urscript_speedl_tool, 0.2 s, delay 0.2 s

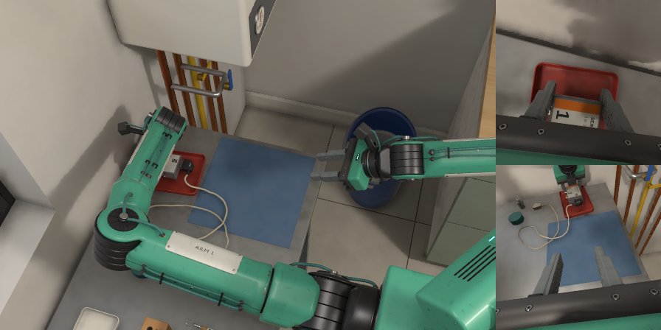R 100 1143 709, -82 51 27, 32 0 95, 44. L -345 1306 844, -44 89 10, 22 0 98, 60. Camera 2238, -5 85 53, 100 6 0

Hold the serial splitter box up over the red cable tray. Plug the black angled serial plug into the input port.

speedl(in_tool([0.000, 0.000, 0.000, 0.00, 0.00, 0.00]), a=5) # right
rq_move(153) # right
speedl(in_tool([-0.011, -0.001, 0.010, 0.00, 0.00, 0.00]), a=5) # left
rq_move(138) # left
